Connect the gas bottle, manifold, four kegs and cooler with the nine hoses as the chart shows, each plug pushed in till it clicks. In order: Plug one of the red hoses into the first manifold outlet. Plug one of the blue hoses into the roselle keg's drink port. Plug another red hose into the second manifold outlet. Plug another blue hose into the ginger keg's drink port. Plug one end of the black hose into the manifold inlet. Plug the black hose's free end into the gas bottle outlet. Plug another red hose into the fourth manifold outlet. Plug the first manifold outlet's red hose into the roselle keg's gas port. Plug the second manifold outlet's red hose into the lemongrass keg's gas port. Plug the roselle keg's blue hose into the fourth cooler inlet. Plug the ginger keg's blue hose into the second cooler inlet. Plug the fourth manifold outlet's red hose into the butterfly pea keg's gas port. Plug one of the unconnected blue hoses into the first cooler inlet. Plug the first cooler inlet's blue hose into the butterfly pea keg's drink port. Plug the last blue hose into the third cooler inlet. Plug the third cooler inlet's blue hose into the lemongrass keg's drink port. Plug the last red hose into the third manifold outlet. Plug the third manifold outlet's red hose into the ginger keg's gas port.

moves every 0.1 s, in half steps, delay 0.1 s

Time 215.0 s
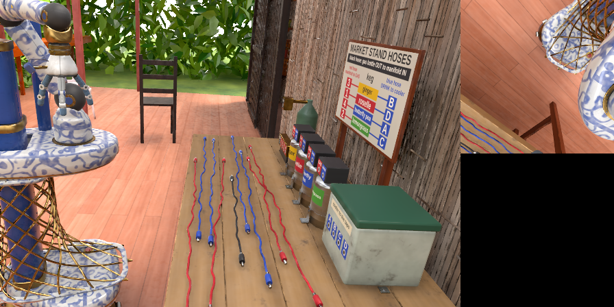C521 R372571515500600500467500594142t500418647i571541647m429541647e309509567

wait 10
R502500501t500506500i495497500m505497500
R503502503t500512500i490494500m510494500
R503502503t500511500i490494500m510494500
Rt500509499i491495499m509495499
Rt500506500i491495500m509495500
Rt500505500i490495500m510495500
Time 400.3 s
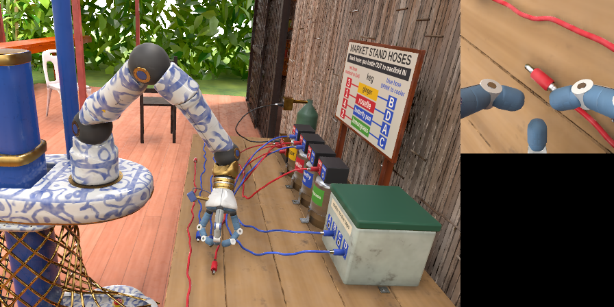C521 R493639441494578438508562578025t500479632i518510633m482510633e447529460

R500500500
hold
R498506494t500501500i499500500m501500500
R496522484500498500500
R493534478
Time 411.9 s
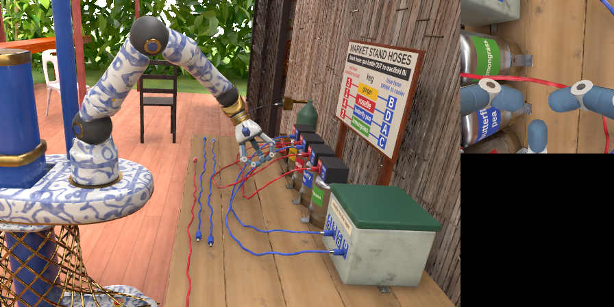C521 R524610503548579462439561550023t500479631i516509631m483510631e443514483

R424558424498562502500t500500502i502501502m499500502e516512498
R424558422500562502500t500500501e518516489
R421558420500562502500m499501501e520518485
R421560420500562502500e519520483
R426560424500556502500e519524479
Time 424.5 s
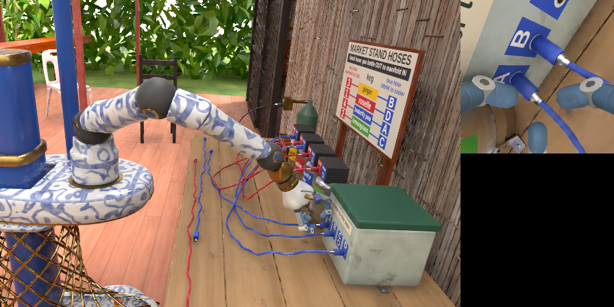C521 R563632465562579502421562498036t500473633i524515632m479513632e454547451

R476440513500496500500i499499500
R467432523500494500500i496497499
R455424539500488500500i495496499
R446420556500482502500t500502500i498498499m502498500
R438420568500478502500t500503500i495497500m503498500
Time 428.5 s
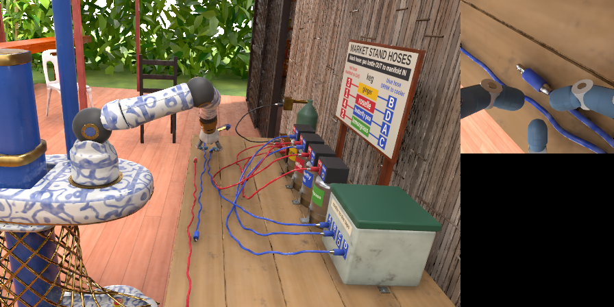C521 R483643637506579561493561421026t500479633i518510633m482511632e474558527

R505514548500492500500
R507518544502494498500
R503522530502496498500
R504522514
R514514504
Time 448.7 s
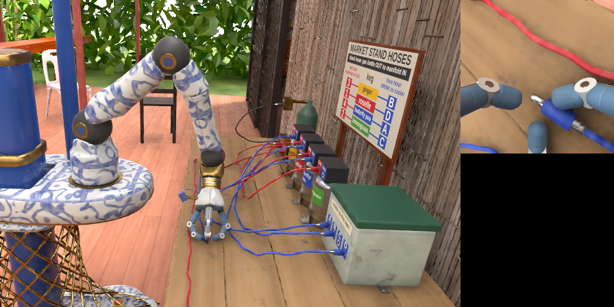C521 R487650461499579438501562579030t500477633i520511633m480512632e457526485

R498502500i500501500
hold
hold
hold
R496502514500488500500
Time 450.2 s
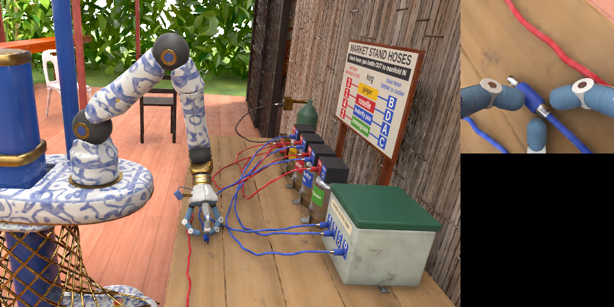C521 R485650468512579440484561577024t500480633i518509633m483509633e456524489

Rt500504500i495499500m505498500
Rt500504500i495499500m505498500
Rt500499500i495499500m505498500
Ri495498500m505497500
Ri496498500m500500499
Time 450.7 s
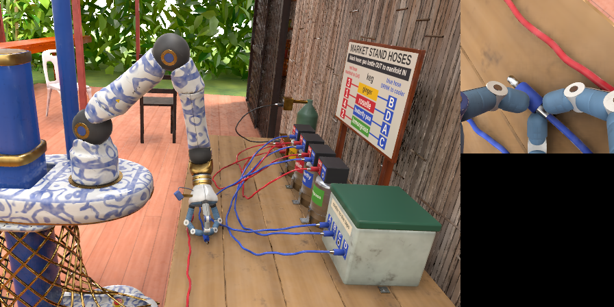C521 R485650468512579440484561577013t500482633i512506633m489506634e456524489

Rt500502499i498500499m502499498
Rt500505497i494498495m507497494
Rt500508495i491495492m511494492
Rt500508496i489494492m513493491
hold
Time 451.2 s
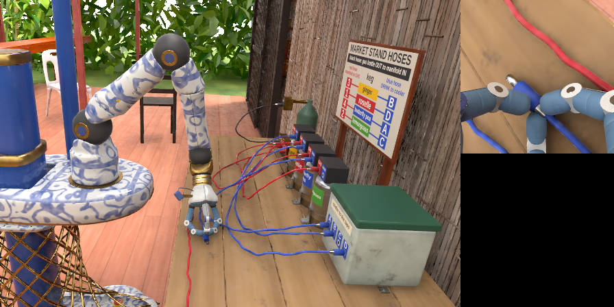C521 R485651468512579440484561577009t500486630i511505632m490505632e456524489

R500502500t500503500i492497495m509496494
Rt500503500i491496494m510495493
R500504498t500504500i489496493m511495492
Rt500505499i488495491m512494490
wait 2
R500492502
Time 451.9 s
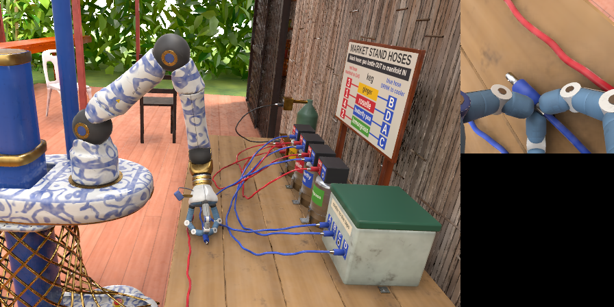C521 R485651468512579440484561577007t500488629i511505633m490505633e457524489

R500476504
R498458508t500502500i490496493m511495492
R498446510500498500500t500499502i491498495m510497494
R504436508500486500500
R518430499500472500500t500500502i490497494m511497494
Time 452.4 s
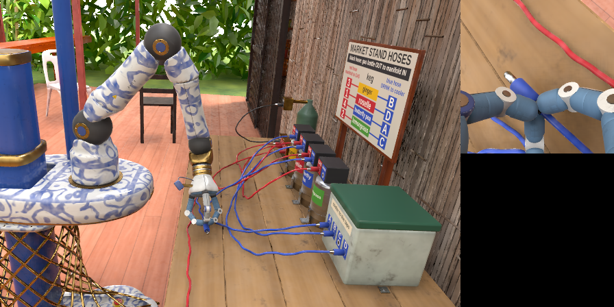C521 R485641470513579440482561577003t500491628i510503632m490503633e450518491

R549444478498460500500
R581464459498448500500
R596478449500442500500t500501501i489497493m511496493
R596482447500440498500t500502500i488496492m513496491
R592484449500440498500t500503500i487495491m514495490
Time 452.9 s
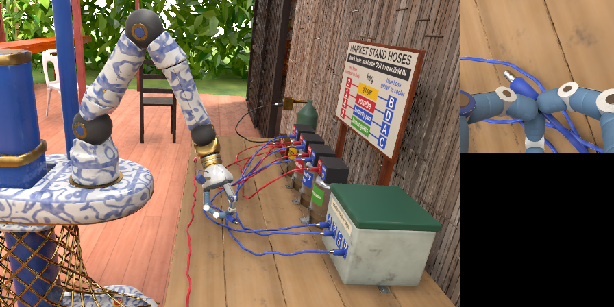C521 R505630461539579453449561560003t500492629i510503633m490503634e439511486

R591486451500440498500t500503499i486495490
R591484451500438498500t500503499m515494489
R590482449500438498500t500503499
R594484447500440498500
R598486447500442498500
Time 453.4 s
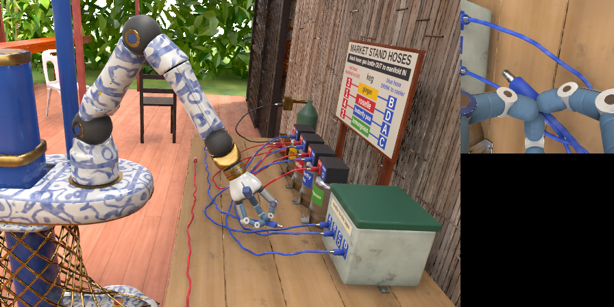C521 R527627450557579477426561529002t500492628i510503634m491502634e440514478

R599492453500446498500
R591502459502454498500
R577514472502470498500
R562524484500484498500
R546526495500492498500
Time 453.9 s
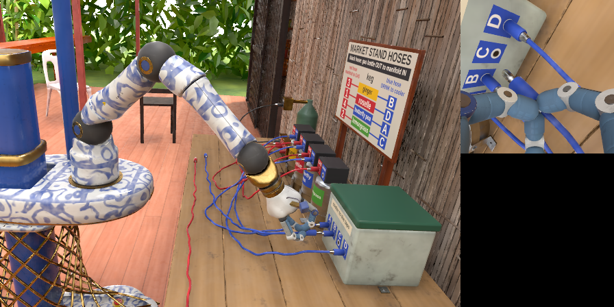C521 R552628441561579502421561498002t500492628i510503634m491502634e453531466

R532524499
R516514500
Rt500501501i489497493m512496492
R500500500500502498500
hold
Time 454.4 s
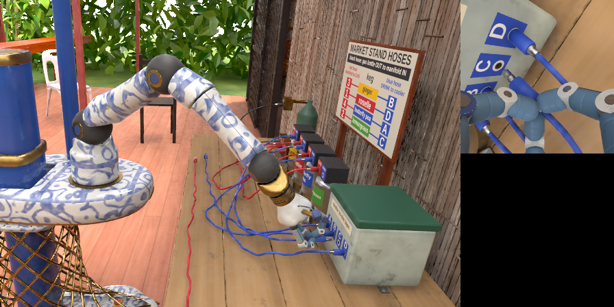C521 R556631441561579503421561497002t500492629i510503634m490503634e457535466

hold
hold
R510508506
R520514511
R522514513
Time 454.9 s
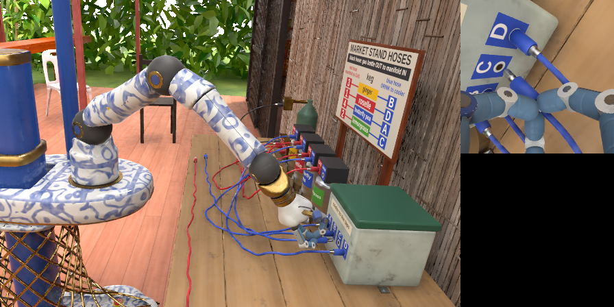C521 R558632441562579502421562498002t500492629i510503634m490503634e457536466

R518510509
R512508508
R510506506
R508506506
R506506504
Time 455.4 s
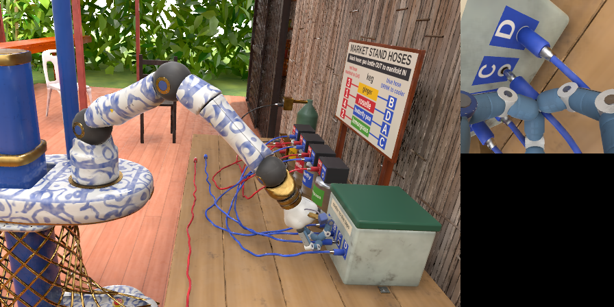C521 R562634444562579502421562498002t500492629i510503634m490503634e461539468

R506504504
R506502502
R506498498
R506494494
Ri489496492
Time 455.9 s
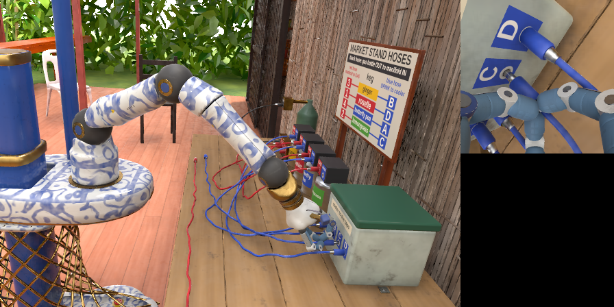C521 R563635444562579502421562498002t500493629i510503634m490503634e462540468

Rt500502500i488496492m513495491
R502498498t500503499i487495490m514495490
Ri486494490m515494489
Rt500504498i485494488m516493488
R506498498
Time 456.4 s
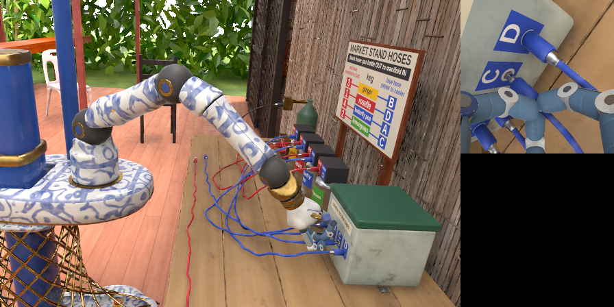C521 R564635444561579502421562497002t500493629i510503634m491503635e462541468

R510496498
R516496498
R520498499
R520500501
R520498499
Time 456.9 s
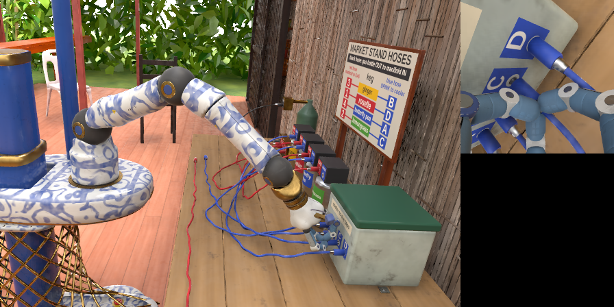C521 R566634443561579502421561497002t500494629i510504634m490504635e464542469

R522500499
R524500499
R524500501
Ri485492489
R518500499
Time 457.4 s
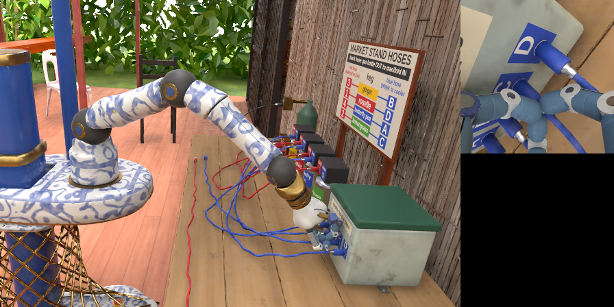C521 R567634443561579502421561497002t500495628i510506634m490506634e465544470

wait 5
R504502500500500500500
hold
Rt500502499
hold
hold
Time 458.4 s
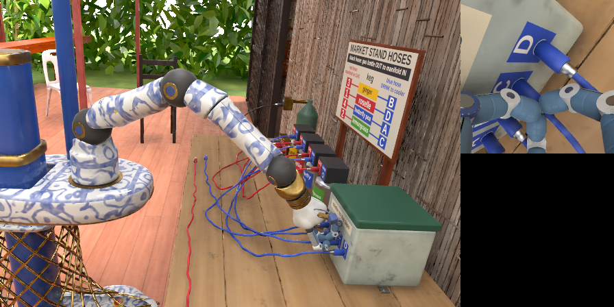C521 R567634444561579502421561497002t500495629i510505634m490505634e465543470

R504502500t500502499i486492489m515492489
R502502500t500496501i493497493m508496493
R500502500t500487503i504503497m496503497
R498500500t500482505i511508498m489508498
R494500500t500482505i512509499m488509499
R492500498t500489502i512509501
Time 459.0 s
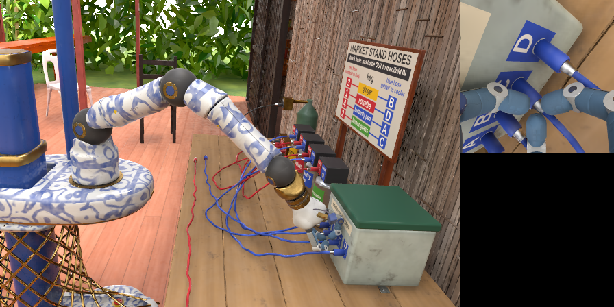C521 R566634444561579502421561497021t500480632i516508631m484509631e464543470

R494498498t500492502i510507502m493505501
R494498498i508507502m494504501
R492494498i507506503
R490488498t500496501m496503501
R488472498
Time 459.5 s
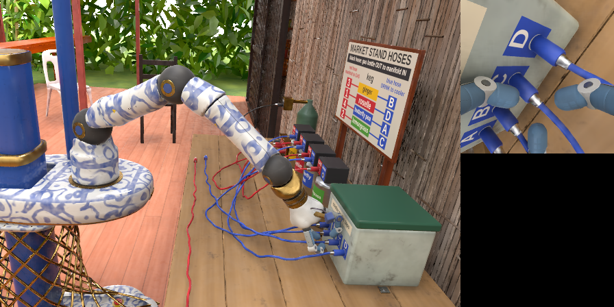C521 R565633444561579502421561497037t500473634i522514632m477514632e463541470

R484456502t500502499m498501501
R474444515500498502500t500503500i500499501m502499501
R463440529500494502500t500503499i496497499m503498500
R447438548500488500500i495496499
R436440564500482500500t500502500i497498499m502498500
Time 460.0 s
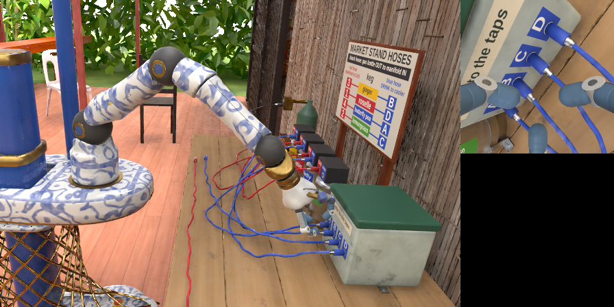C521 R556619449561579505421561494035t500475633i523514633m478513633e454527473

R432442580500476500500t500503500i496497500m504497500
R437442590502472502500t500503500
R451440602502472502500t500500499i498498499m502499499
R467442609500470502500t500503498i494496497m506497497
R472460617500468502500t500499500i498499499m501499499
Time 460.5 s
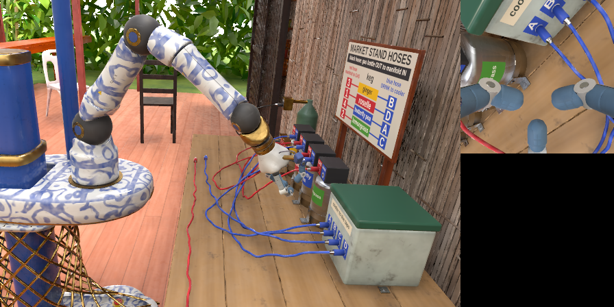C521 R542604474559579518425562476026t500478632i518510632m482510632e438512482

R466482621502468502500t500502499i495497498m505497498
R458504621502468502500t500500501i502501501m498501501
R452520618502466500500e482490507
R447528614500466500500i503502502m497502502e490494502
R445530612502466502500
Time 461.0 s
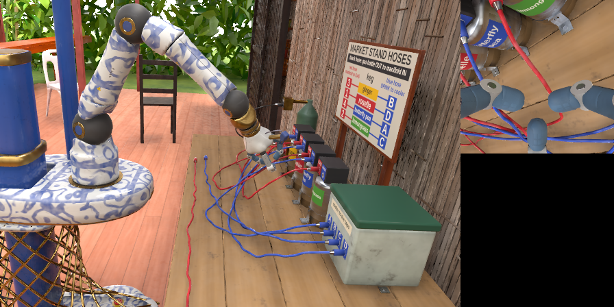C521 R532604502552579533434561457024t500479632i517510632m483510632e433508486

R447530614502466502500
R447532614502466500500
R447532614500464500500
R445530614500464500500
R445532614502466500500
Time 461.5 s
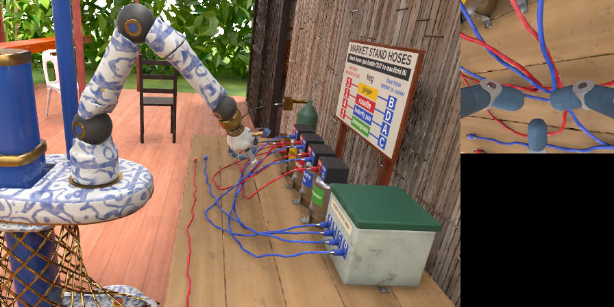C521 R518612533539579547450561439026t500479632i518511633m482510633e434508488

R447530612502468500500
R447530612500468502500
R447530614500468500500
R447530614502468500500
R447530612502468500500
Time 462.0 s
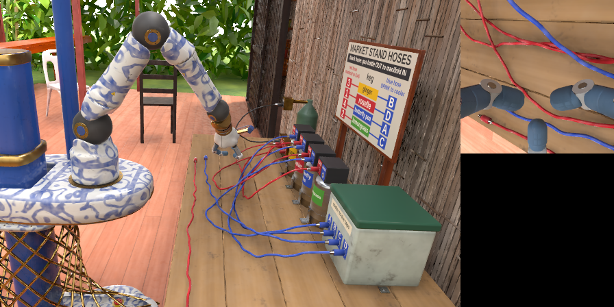C521 R502622566522579557472561426026t500479632i518511633m482511633e444513495

R447530614500470500500
R446530616500470500500
R445528614502472500500
R447530610502474500500
R451530602500478500500
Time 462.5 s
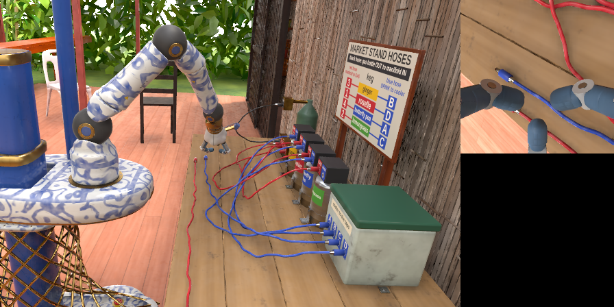C521 R487630596506579561492562422026t500479632i518511633m482511633e454521511

R459532591500480500500
R468536571500484500500
R476544553502488500500
R485542530
R494538512
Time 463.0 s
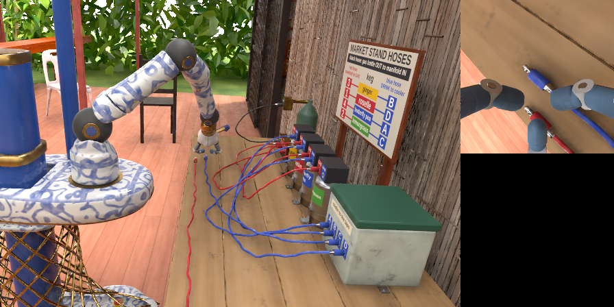C521 R479640614497579561503562421026t500479632i518511633m482511633e460531524

R500522502
hold
hold
hold
R502512494500490498500t500498500i502501500m498501500
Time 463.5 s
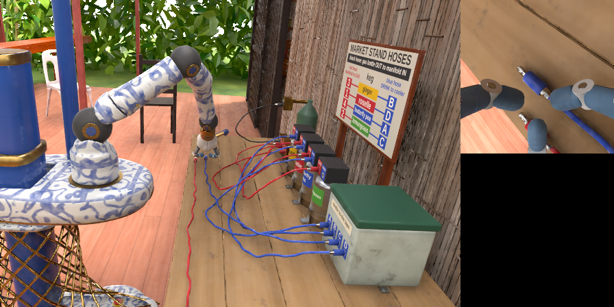C521 R479643614498579562502562421026t500479632i518511633m482511633e462533524

R502524490498480498500e516522498
R502528492498478500500e518528501
R500528496500482500500e516526504
R500522498500490500500e512520504
R500516502500498500500
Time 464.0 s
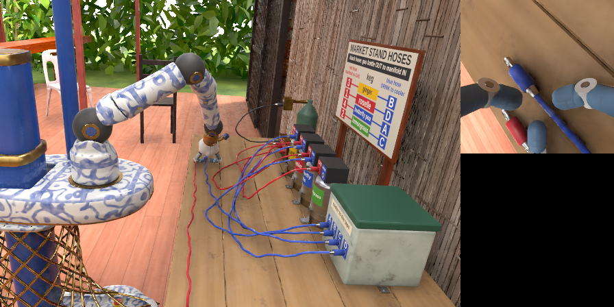C521 R479650613489579560515561422030t500477632i520512633m480512633e466539524

R499508522500514500500
R495504538500528500500
R493504530500522500500
R496502512
Ri499501500
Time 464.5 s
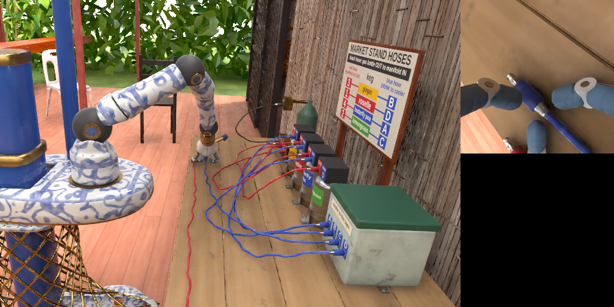C521 R478651618497579561505561421029t500477632i521511633m481511632e465540528

Rt500503500i497500500m502499500
Rt500506500i495498500m504498500
R500504500t500505500
Rt500504500i496498500m504498500
Rt500503500i496498500m504499500
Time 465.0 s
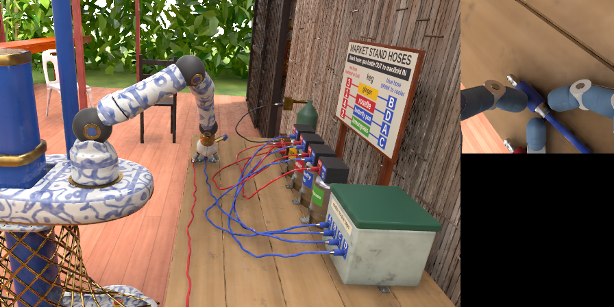C521 R478651618497579561505561421020t500482632i516508632m484508632e465540528

Rt500503500i495498500m504499500
Rt500503500m504499500
Rt500499500i495498500m504498500
Rt500498500i496498500m504498500
R500502500i496498500m504498500
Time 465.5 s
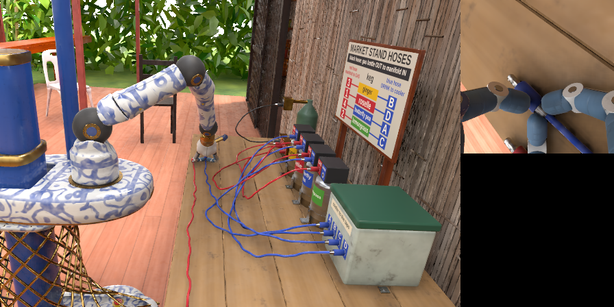C521 R478651618497579561504561421012t500484632i511506633m488506632e466541528

Rt500501500i499499499m501500499
Rt500505498i495498496m505498496
Ri494498495
Ri495498496m505498497
R500502500i494498496
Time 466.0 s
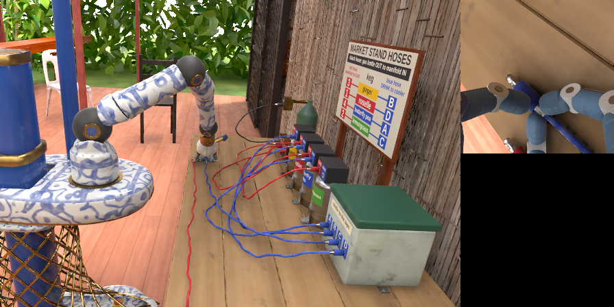C521 R478651618497579561504561421010t500485631i510505633m489506632e466541528

Ri493497496m506497496
R500504500i493497495m507496495
Rt500503499i492497494m508496494
Rt500504499i491497494m509496494
hold
Rt500505499i490496493m510495493
Rt500505498i489496492m511495492
Rt500507497i489495492
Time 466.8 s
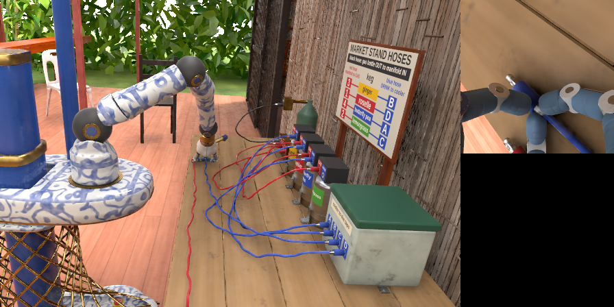C521 R478651618497579561504561421009t500485631i510505633m489506632e466541527

R500502500
R500490496
R500474492
R500454490t500505498i488494491m512494491
R502440486500502498500m512495492
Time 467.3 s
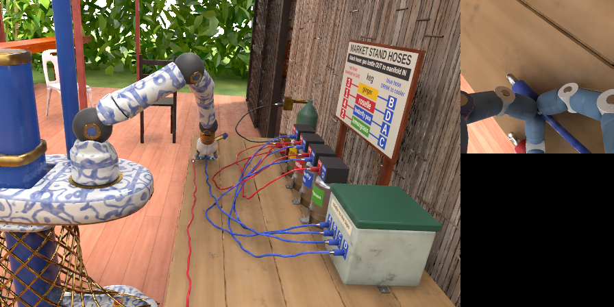C521 R478648617497579561504561421004t500491628i510503632m489504632e465539527

R507430478500508500500t500500502i491497495m509497495
R515426462500518500500i491497494
R532436433500526500500t500501501i489497493m511496493
R547454406500532500500t500502500i488496492m512496492
R559464390500536502500t500503500i487495491m513495491
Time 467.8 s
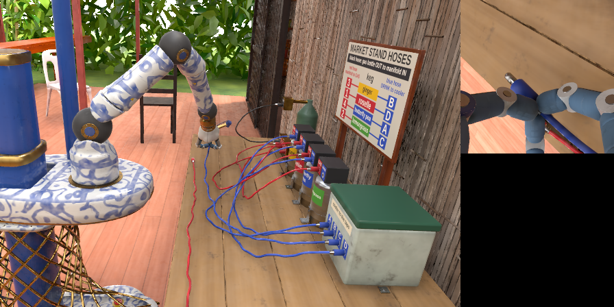C521 R485629602509579561490562422003t500492628i510503633m490504633e454521514

R560466386500538502500
R560466386500540500500i486495490
R560468384498542500500t500503499m514495490
R562468384498544500500
R561468388500544500500
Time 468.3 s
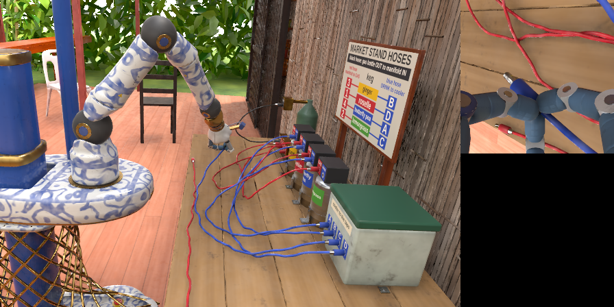C521 R502620572531579553462562431003t500493628i510503634m490503634e444512498

R561468386500546500500
R562466384500548500500
R561466388498546500500
R561466388498546500500
R561466388500546500500
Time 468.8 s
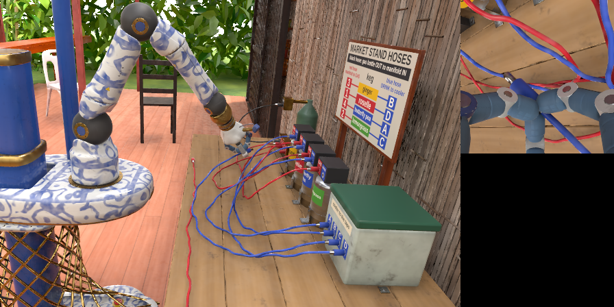C521 R517612544548579539439562450003t500493628i510503634m490503634e434507496

R563466386500546500500
R563468386498544500500
R561468390498542500500
R563468388498540500500
R563470392498536500500
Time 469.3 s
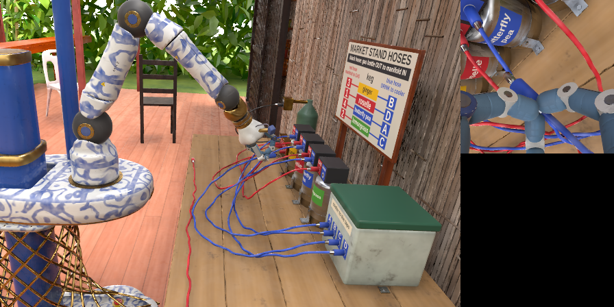C521 R533603514559579518424562479003t500493628i510503634m490503634e431505502

R561476402498532500500
R559488418498526498500
R560504442498518498500
R557520464498512500500
R544526487
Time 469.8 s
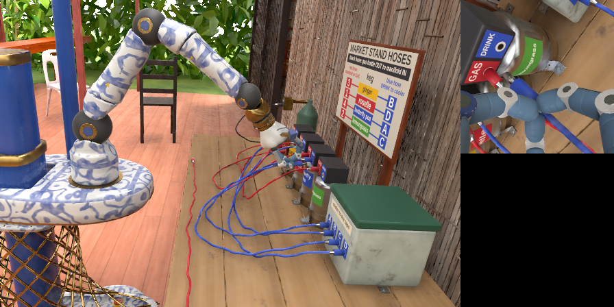C521 R549600492561579503421562496003t500493628i510503634m490503634e440510504

R530522497
R516512502
hold
R500500502500500498500
hold
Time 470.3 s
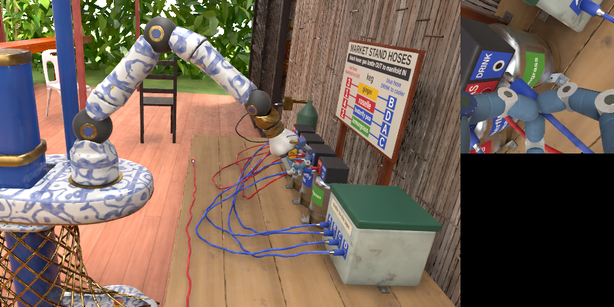C521 R555604491562579502421562497003t500493628i510503634m490503634e447514504

hold
R512506504
R522512507
R526514509
R520512507
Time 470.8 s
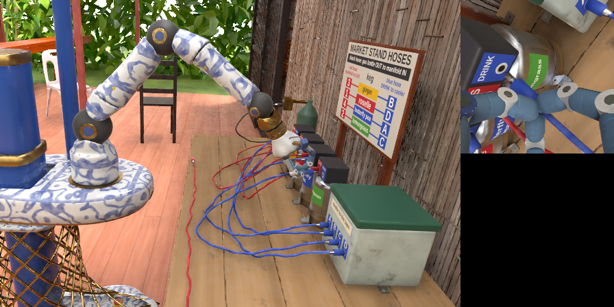C521 R558606492562579502421562497003t500493628i510503634m490503634e449516505

R514508506
R510506506
R508506506
R506506504
R506504504
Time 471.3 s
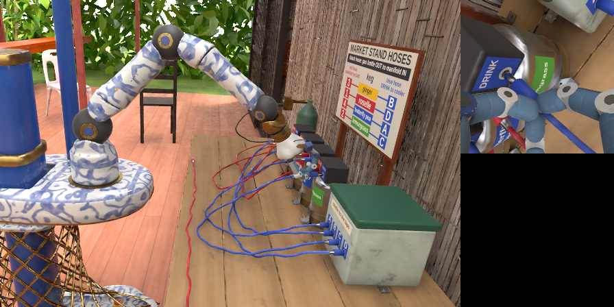C521 R561608493562579502421562497003t500493628i510503634m490503634e452519506

R506502502
R504498502
R504496500
hold
hold
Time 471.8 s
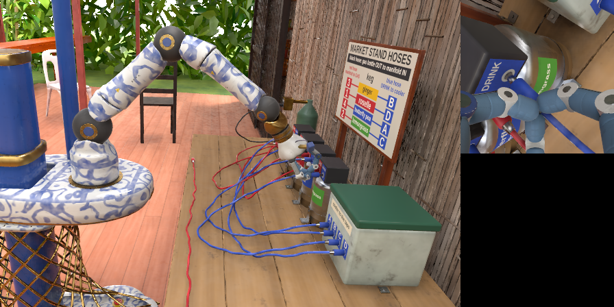C521 R562608493562579502421562497003t500493628i510503634m490503634e453520507

hold
R506498500
R512498500
R516498500
R518498501
R518500501
